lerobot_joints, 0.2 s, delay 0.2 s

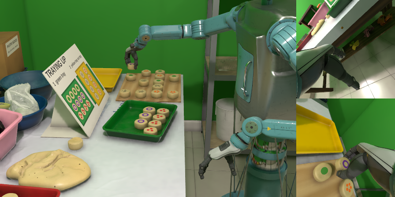R joints 57 55 -45 66 33 -70 63, 583 -568 856, 1 -1 -100, 58 -82 1, 45, tips 15 16 124, 21 76 125, 4 76 125. L joints -31 28 -14 129 -9 -52 36, 275 240 695, 0 0 -100, -100 0 0, 96, tips 15 12 123, 21 -106 124, 4 -106 125. Torso joints 277. Base. Camera 560 1309 1449, -3 -92 -39, -100 4 -1
{"right_j1.pos": 57.4, "right_j2.pos": 54.8, "right_j3.pos": -44.8, "right_j4.pos": 66.4, "right_j5.pos": 32.6, "right_j6.pos": -70.3, "right_j7.pos": 63.4, "right_grip.pos": 47, "right_thumb_x.pos": 15.3, "right_thumb_y.pos": 15.9, "right_thumb_z.pos": 124.5, "right_index_x.pos": 21.3, "right_index_y.pos": 75.9, "right_index_z.pos": 125.2, "right_middle_x.pos": 3.6, "right_middle_y.pos": 75.6, "right_middle_z.pos": 125.0, "left_j1.pos": -30.5, "left_j2.pos": 28.0, "left_j3.pos": -13.7, "left_j4.pos": 129.2, "left_j5.pos": -8.9, "left_j6.pos": -51.8, "left_j7.pos": 35.8, "left_grip.pos": 100, "left_thumb_x.pos": 15.2, "left_thumb_y.pos": 12.0, "left_thumb_z.pos": 123.1, "left_index_x.pos": 21.2, "left_index_y.pos": -105.6, "left_index_z.pos": 124.2, "left_middle_x.pos": 4.1, "left_middle_y.pos": -106.2, "left_middle_z.pos": 125.3, "t1.pos": 277.0, "forward.pos": 0.0, "left.pos": 0.0, "turn_left.pos": 0.0}

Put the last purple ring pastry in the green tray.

{"right_j1.pos": 53.4, "right_j2.pos": 54.9, "right_j3.pos": -45.1, "right_j4.pos": 84.8, "right_j5.pos": 32.0, "right_j6.pos": -76.2, "right_j7.pos": 66.4, "right_grip.pos": 30, "right_thumb_x.pos": 16.3, "right_thumb_y.pos": 24.8, "right_thumb_z.pos": 123.5, "right_index_x.pos": 21.2, "right_index_y.pos": 70.9, "right_index_z.pos": 124.5, "right_middle_x.pos": 3.7, "right_middle_y.pos": 71.7, "right_middle_z.pos": 124.1, "left_j1.pos": -30.6, "left_j2.pos": 28.1, "left_j3.pos": -13.7, "left_j4.pos": 129.2, "left_j5.pos": -8.9, "left_j6.pos": -51.8, "left_j7.pos": 35.8, "left_grip.pos": 100, "left_thumb_x.pos": 15.2, "left_thumb_y.pos": 12.0, "left_thumb_z.pos": 123.1, "left_index_x.pos": 21.2, "left_index_y.pos": -105.6, "left_index_z.pos": 124.3, "left_middle_x.pos": 4.1, "left_middle_y.pos": -106.2, "left_middle_z.pos": 125.3, "t1.pos": 277.0, "forward.pos": 0.2, "left.pos": 0.1, "turn_left.pos": 0.0}
